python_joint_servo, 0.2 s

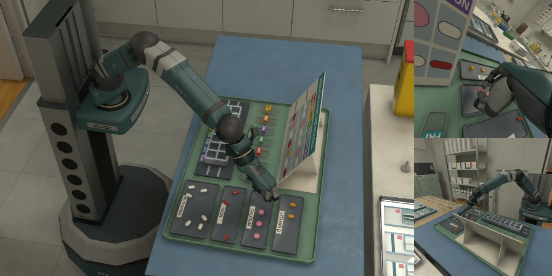R joints 33 40 72 29 6, 667 -366 33, 5 4 -100, 80 -61 2, 3, tips 18 33 106, 19 59 108, 6 44 66. Torso joints 481. Base. Camera 780 -1377 1275, -19 69 -70, 97 23 -3
arm.servo_j([0.569, 0.702, 1.262, 0.513, 0.103])
arm.gripper.move(0.003)
arm.move_thumb(0.018, 0.033, 0.106)
arm.move_index(0.019, 0.059, 0.108)
arm.move_middle(0.006, 0.044, 0.066)
torso.move(0.481)
base.move(0.000, 0.000, 0.000)

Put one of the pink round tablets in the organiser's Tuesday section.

arm.servo_j([0.566, 0.696, 1.272, 0.509, 0.105])
arm.gripper.move(0.000)
arm.move_thumb(0.018, 0.034, 0.105)
arm.move_index(0.019, 0.055, 0.106)
arm.move_middle(0.006, 0.045, 0.064)
base.move(0.000, 0.000, -0.001)
